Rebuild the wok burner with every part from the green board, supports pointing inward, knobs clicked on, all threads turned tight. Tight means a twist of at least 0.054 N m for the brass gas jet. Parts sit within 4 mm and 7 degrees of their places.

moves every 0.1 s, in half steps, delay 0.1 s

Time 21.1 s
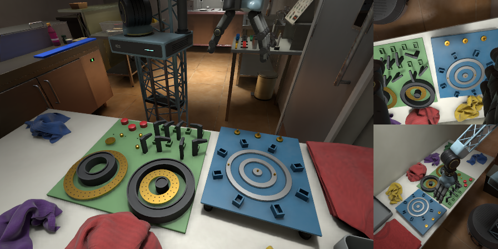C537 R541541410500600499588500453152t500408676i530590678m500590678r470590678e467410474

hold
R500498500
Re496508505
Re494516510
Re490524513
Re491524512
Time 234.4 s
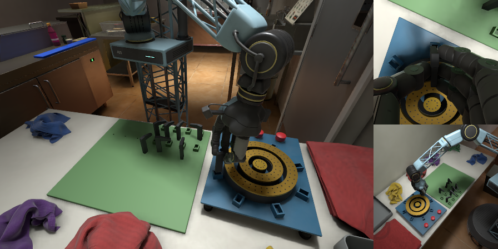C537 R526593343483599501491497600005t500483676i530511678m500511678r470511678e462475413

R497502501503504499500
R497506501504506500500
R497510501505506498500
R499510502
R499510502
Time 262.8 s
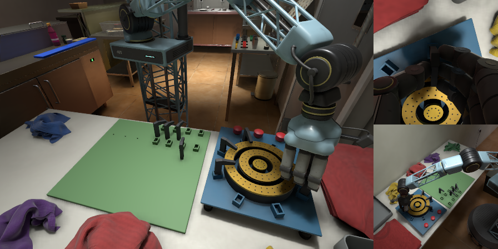C537 R573600327509598483432493427005t500483676i530512679m500511678r470512678e512490432

R497508501
R499504502
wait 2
Rt500513495i500491497m500493497r500492497
Rt500506498i500496499m500497499r500497499
R500500500t500499500i500501500m500501500r500501500
hold
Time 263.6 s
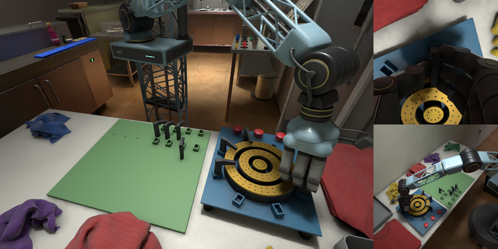C537 R573601327509598483432493427006t500482676i530512679m500512678r470512679e512490432

R497500501m500501500
R497496501t500499500i500501500r500501500
R500488500t500498500i500502500m500502500r500502500
R500480500t500494500i500507500m500506500r500507500
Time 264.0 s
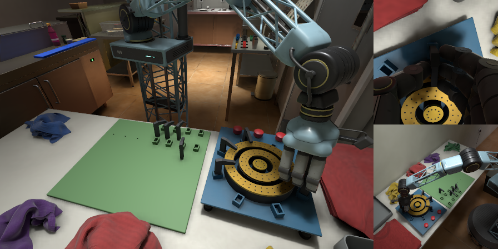C537 R573600327509598483432493427010t500481676i530514679m500513678r470514679e512490432

R500466500t500491499i500510499m500509500r500510499
R494454504500502500500t500490499i500512499m500512500r500511499
R472442517500510500500r500509500
R443442535502518501500t500497500i500505500m500506500
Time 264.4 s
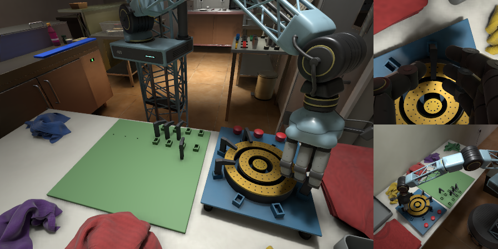C537 R571592329508598483431493428030t500471676i530525678m500525678r470525678e511483434

R420456550502526501500e486400550
R403478558502532501500r500501500
R397496562503534499500
R396502562503536499500
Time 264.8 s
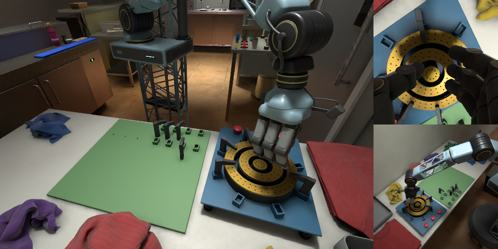C537 R554587340506598482417495444034t500470676i530527678m500527678r470528678e507463444

R396508562502536501500
R399512563502534501500
R399516563502534501500
R396516562502534501500
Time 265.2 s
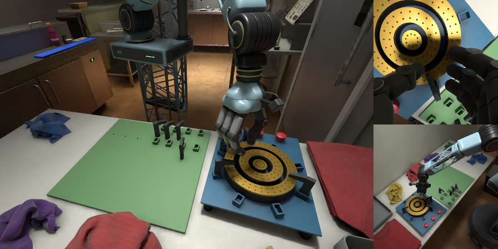C537 R533589353503598481406496466034t500470676i530527678m500527678r470528678e502450452

R398518560502534501500
R402520562502534501500
R400524561502534501500
R403524558502532501500
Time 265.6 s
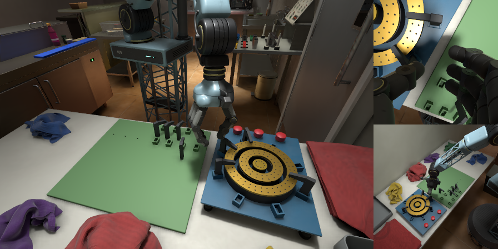C537 R512593365499598482401497489034t500470676i530527678m500527678r470528678e498442457

R412526553502530501500
R424524545500526500500
R440522536500520500500
R457518528502514501500
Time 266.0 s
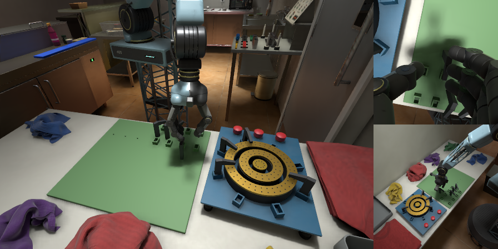C537 R496598375496598482400498508034t500470676i530527678m500527678r470528678e495439458

R474514517502510501500
R486512509
hold
hold
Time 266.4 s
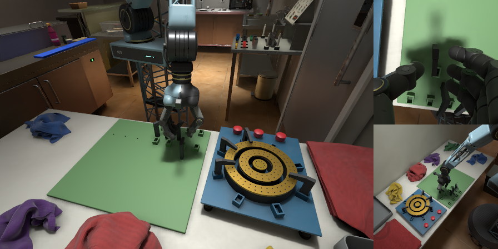C537 R492601377495598483401497512034t500470676i530527678m500527678r470528678e494439458

hold
R500512500t500501500i500499500m500498500r500498500
R500524500500502500500t500505500i500496500m500495500r500495500
R500538500r500495500
R499544502t500505500i500496500m500495500r500495500
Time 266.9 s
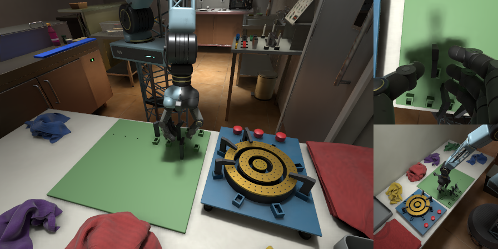C537 R492604377495598483401497513028t500473676i530525678m500525678r470525678e495442455

R499540502t500505500i500496500m500495500r500495500
R500528500t500504500i500496500m500495500r500495500
R500512500t500504500i500496500m500495500r500495500
R500504500500500500500t500504500i500496500m500495500r500495500
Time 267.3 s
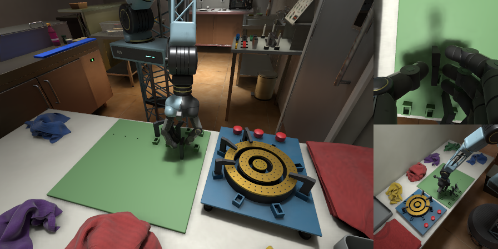C537 R492611377495599484401497513017t500478676i530520678m500519678r470519678e496446451

Rt500504500i500496500m500495500r500495500
Rt500504500i500496500m500495500r500495500
Rt500504500i500496500m500495500r500495500
R499498502t500504500i500495500m500498500r500495500
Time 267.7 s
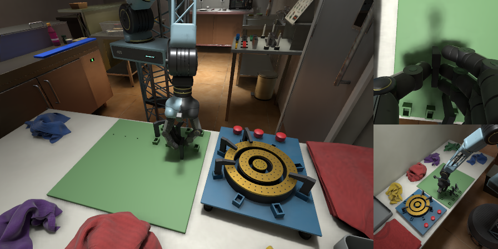C537 R492611377495599484401497513008t500482676i530516678m500514678r470513678e496446451

Rt500499500i500495500m500500499r500494500
R500498500t500503499i500499500m500497499r500498499
R500492500t500509496i500497498m500495498r500496497
R501478498t500516493i500495497m500492497r500495496
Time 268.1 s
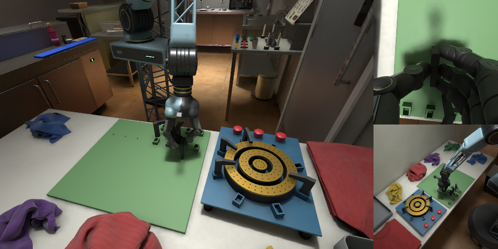C537 R492611377495599484401497513007t500481676i530514679m500512678r470511679e496446452

R504450495i500494497
R511422489i500493497r500494498
R528406474500498500500m500492497
R544404460500496500500
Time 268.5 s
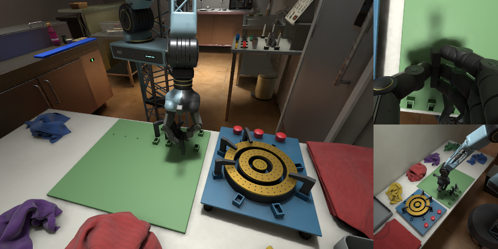C537 R494600376495599483401497513005t500484675i530514678m500512678r470511678e495439459

R559416444500494500500
R569428435499492502500
R576442429499492502500
R580452424500492500500
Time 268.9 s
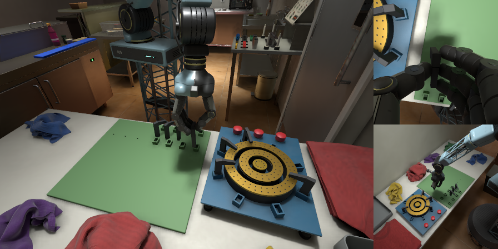C537 R506583364495599483400497508005t500483675i530514678m500512678r470511678e499440462

R583464423500492500500
R583474421498492499500
R586484420498492499500
R587490418499490497500
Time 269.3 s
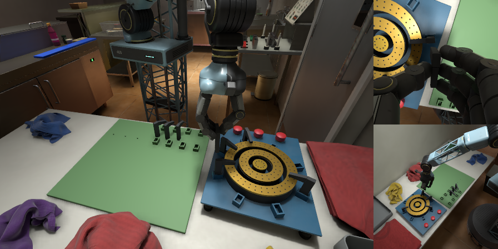C537 R523576348496599483400496503005t500483675i530514678m500512678r470511678e505450455

R585500418499490497500
R586510420499490497500e529588445
R583524421498492499500e528600442
R580534424498492499500e520606439
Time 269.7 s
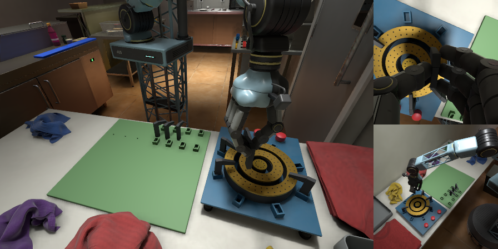C537 R541577332497599484400496496005t500483675i530514678m500512678r470511678e511468443

R566546438499494497500e512602442
R550552451499494497500
R532554470
R516546483
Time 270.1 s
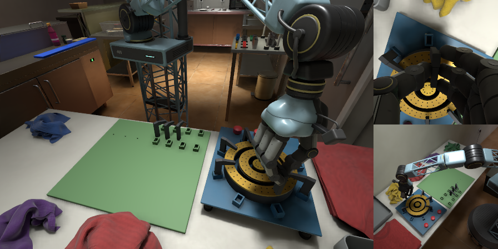C537 R554586320497599484400496492005t500483675i530514678m500512678r470511678e512488433

R507532494
R503518499
R500506500
hold
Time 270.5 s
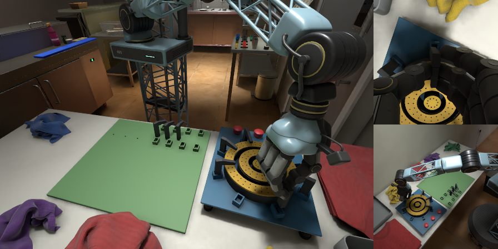C537 R555593318498599483400496492005t500483675i530514678m500512678r470511678e513492432

hold
R500498500498500499500
hold
hold
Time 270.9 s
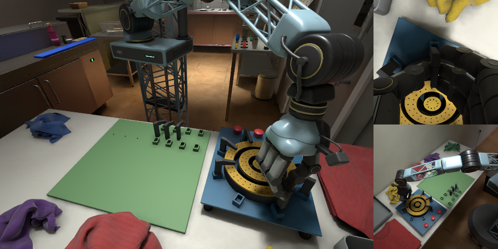C537 R555593318498598483400497492005t500483675i530514678m500512678r470511678e513492432

hold
R499502502499498504500
R499508502495496507500
R499512502494496510500
R497510501
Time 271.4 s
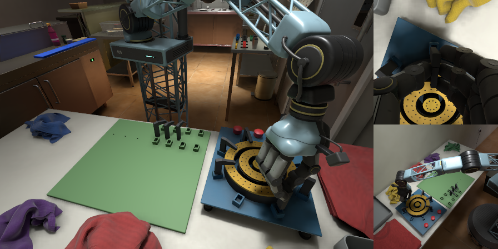C537 R555594318496598481401494490005t500483675i530514678m500512678r470511678e515493433

R497510501
R497510501
R499510502
R499510502
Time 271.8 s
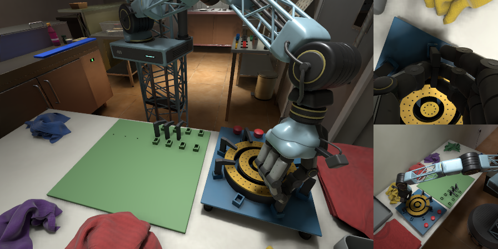C537 R555597318493598480401491490005t500483675i530514678m500512678r470511678e516494433

R499510502
R499510502
R499510502
R499510502
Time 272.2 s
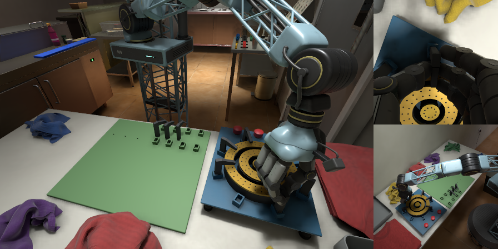C537 R555599318493598480401491490005t500483675i530514678m500512678r470511678e516495433

R499510502
R500510500
hold
hold
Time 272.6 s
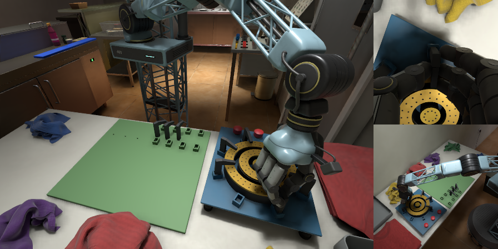C537 R555601318493598479401491490005t500484675i530514678m500512678r470511678e516496433

R497504501
hold
hold
R500502500t500511496i500495498r500495498
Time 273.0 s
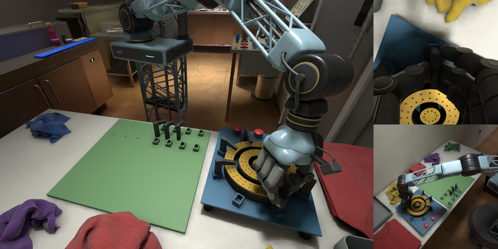C537 R555601318494598479401491490005t500484675i530514677m500512678r470511678e516496433

Rt500505498i500498499m500497499r500498499
Rt500499500i500501500m500501500r500501500
R497500501
Rt500499500m500501500r500501500
R500496500t500499500i500501500m500501500r500501500
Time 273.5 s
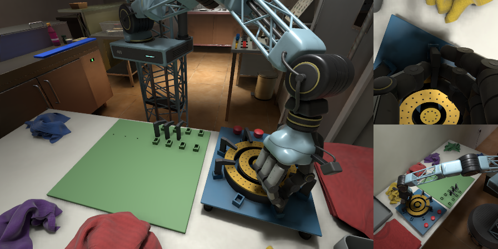C537 R555601318493598480401491490008t500482675i530515678m500513678r470512678e516496433

R500490500t500498500i500502500m500502500r500502500
R500484500t500494500i500506500m500506500r500506500
R497472501m500507500r500508500
R500464500t500497500
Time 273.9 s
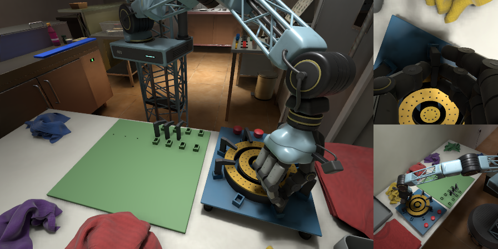C537 R555599318493598480401491490015t500478676i530519678m500517678r470516678e516494433

R500458500
R500462500
R498470499
R500478500
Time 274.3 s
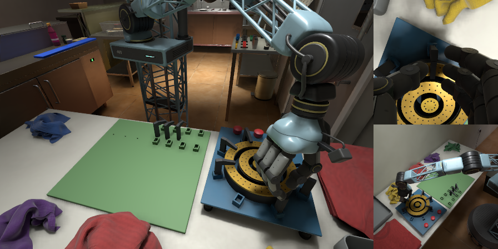C537 R555591318493598480401491490021t500477676i530521678m500521678r470521678e515491434

R499488502
hold
hold
hold
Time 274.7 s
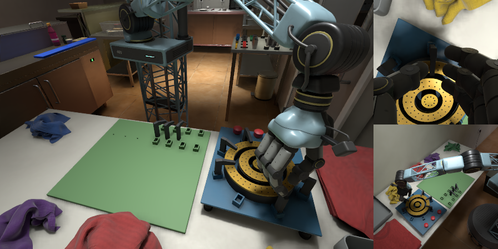C537 R555589318493598480401491490021t500477676i530521678m500521678r470521678e515490434

Rt500497501i500505502m500504501r500505502
Rt500480506i500526506m500520505r500521505
Rt500460507i500558503m500544506r500569499
Rt500444501i500585485m500555500r500581488
Rt500450496m500549495r500567480
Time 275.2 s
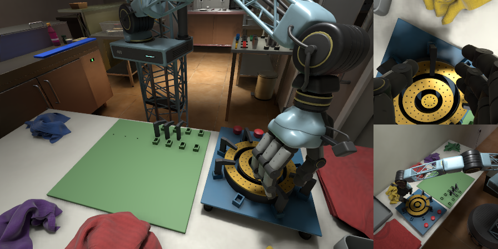C537 R555589318493598480401491490095t500442683i530578682m500561684r470581681e515490434

Rt500467494i500537483m500529494
Rt500482495i500515489m500513496r500516489
Ri500509492r500513490
Rt500495498r500510492
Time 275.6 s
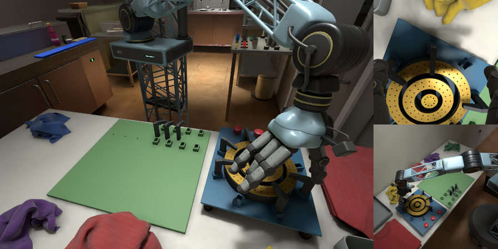C537 R555589318493598480401491490152t500410677i530615665m500590678r470618662e515490434

R494496504500498500500t500501499i500510492m500497500
R486492514500496500500t500506499m500493500
R473488530503492499500t500509499m500491499
R456490549504486500500t500510499m500490499
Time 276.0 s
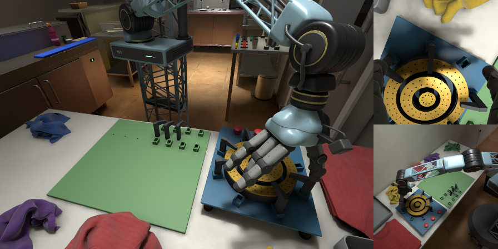C537 R553589321494598480401492487144t500415676i530622660m500583679r470624657e514484437

R440494564504482500500t500509500m500490500
R430498578504478500500t500508500m500490500
R425498584506476500500t500507500m500490500
R423500585508476501500t500506500m500489500
